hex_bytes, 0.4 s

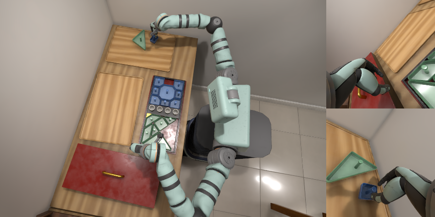R -31 908 826, 0 100 -1, -48 1 87, 13, tips 12 21 105, 13 58 105, 6 36 62. L -94 850 70, 0 100 0, 98 0 -18, 14, tips 12 -21 105, 13 -58 105, 5 -37 62. Base. Camera 978, 3 95 31, 100 -3 0

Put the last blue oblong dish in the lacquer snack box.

7EE83081D8047FD815D44800800800800800800800800800800800800800800800D38800800800800800800800800800800800800
